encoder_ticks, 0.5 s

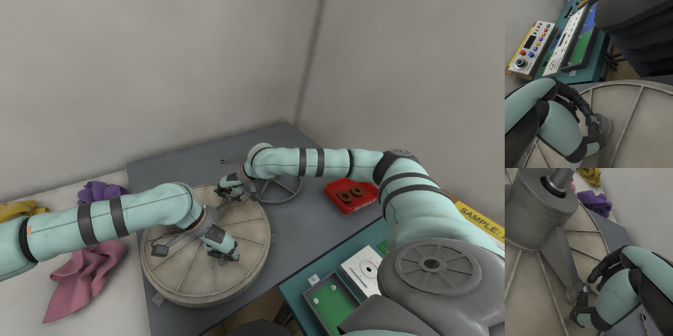R joints 51 67 -56 112 81 -56 28, 477 -191 68, 0 0 -100, 72 70 0, 11, tips 15 23 91, 15 56 91, 6 37 62. L joints 83 22 -82 94 125 -65 -36, 318 -101 68, 0 1 -100, 66 75 1, 2, tips 15 -27 90, 16 -48 91, 6 -36 56. Torso joints 277. Base. Head -30 38. Camera 115 -44 561, 62 -39 -68, -49 -87 4
2629,2809,1415,3323,2974,1413,2363,11,15,23,91,15,56,91,6,37,62,2989,2303,1117,3122,3472,1307,1642,2,15,-27,90,16,-48,91,6,-36,56,277,0,0,2048,1711,2482

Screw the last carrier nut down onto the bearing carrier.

2630,2809,1415,3325,2972,1411,2366,11,15,23,91,15,56,92,6,37,62,2980,2296,1130,3109,3498,1276,1610,9,14,-23,90,16,-53,91,6,-36,57,277,0,0,2048,1710,2482
